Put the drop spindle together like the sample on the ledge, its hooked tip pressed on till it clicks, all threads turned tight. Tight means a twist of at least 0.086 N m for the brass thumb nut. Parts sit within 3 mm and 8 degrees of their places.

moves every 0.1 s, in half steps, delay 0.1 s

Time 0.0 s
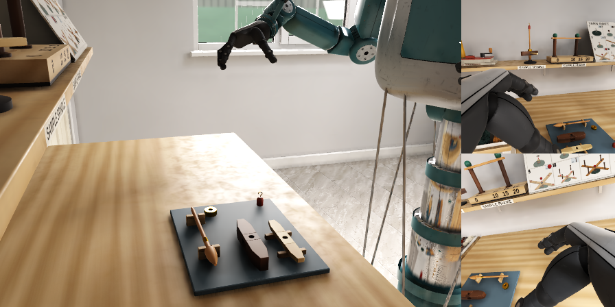C519 R511525491508559420400505494096t515488623i521606624m504606625e597519553 L580518369451566557587530540096t515512623i521394624m504394625e672528392

hold
B502500495
B509501482
B517502466
B525502451
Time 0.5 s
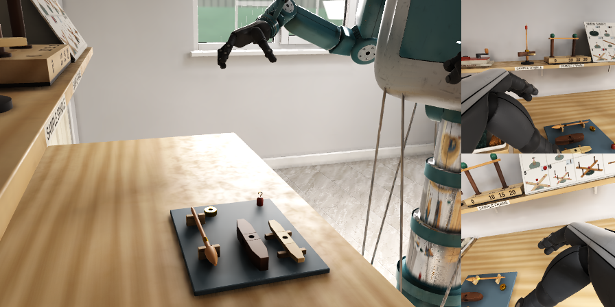C519 R510525496504559420400505499096t515488623i521606624m504606625e599519552 L573518370454566560589530535096t515512623i521394624m504394625e665528388

B530502441
B532502435
B532502435
B529502441
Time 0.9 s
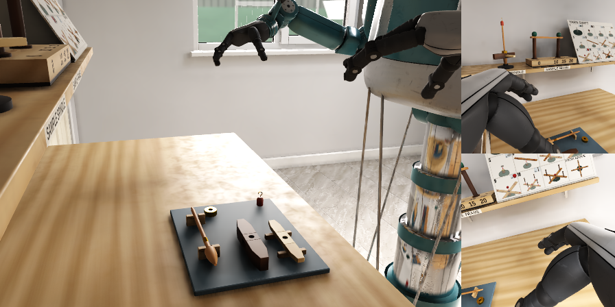C519 R506525511488559420402505518096t515488623i521606624m504606625e605519549 L543519375467566568594530517096t515512623i521394624m504394625e638528375

B524501451
B517501465
B509501481
hold
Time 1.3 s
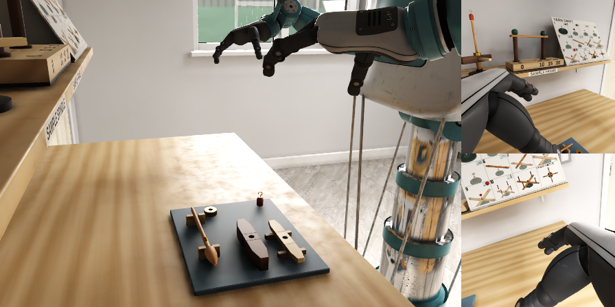C519 R505526520479559422405505529096t515488623i521606624m504606625e608519547 L526519381475566571595529506096t515512623i521394624m504394625e621528370

hold
hold
hold
hold
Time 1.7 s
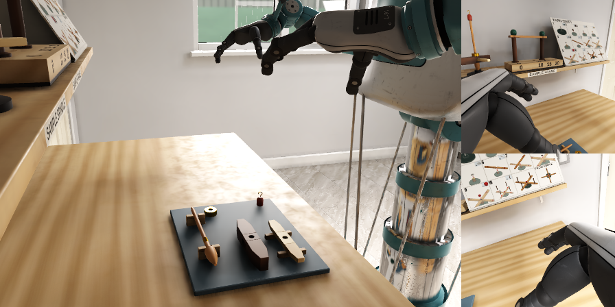C519 R506525520479559422405505529096t515488623i521606624m504606625e608519547 L527518381475566571595530506096t515512623i521394624m504394625e621528371

hold
hold
R500504500 L500504500e507500489
R500518500e504508514 L500518500e518504468
R500536500e507518521 L500536500e527514454
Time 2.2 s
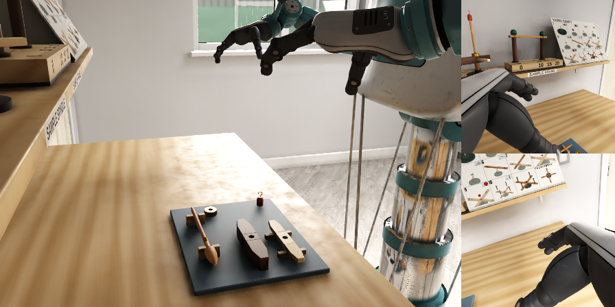C519 R506526520479559422405505529096t515488623i521606624m504606625e608520548 L527519381475566571595530506096t515512623i521394624m504394625e623528368

R500548500e506526519 L500548500e527520454
R500552500e506530515 L500552500e523520459
R500550500e506530513 L498550500e520520463
R500546500e503530512 L500546500e516520464
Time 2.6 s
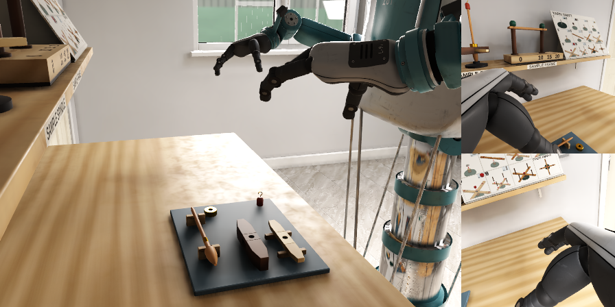C519 R506537520480560422405505529096t515488623i521606624m504606625e610526551 L527530381475566571595529506096t515512623i521394624m504394625e628533359

R500536500e502528514 L500534500e512518464
R500518500e500518516 L500518500e509508463
Re499504512 L500504500e507496473
hold
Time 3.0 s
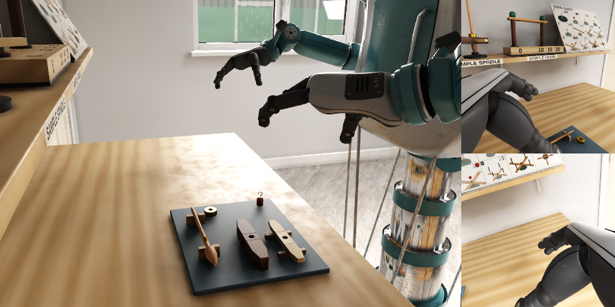C519 R506543520479559422405505529096t515488623i521606624m504606625e610530554 L527536381475566571595530506096t515512623i521394624m504394625e630534351

hold
hold
hold
E510495
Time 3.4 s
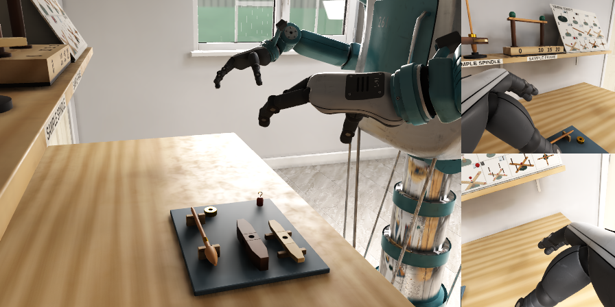C519 R506543520479559422405505529096t515488623i521606624m504606625e610530554 L527536381475566571595530506096t515512623i521394624m504394625e630534351

E532483
E557470
E568463
E557469
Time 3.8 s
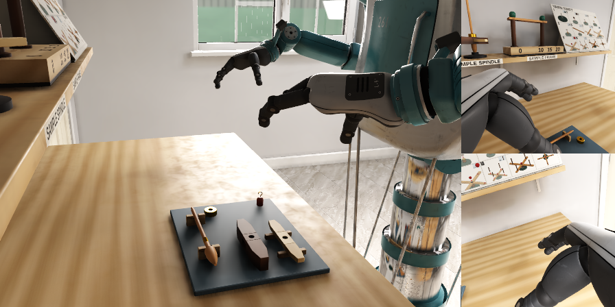C519 R506543520479559422405505529096t515488623i521606624m504606625e610530554 L527536381475566571595530506096t515512623i521394624m504394625e630534351

hold
hold
hold
hold
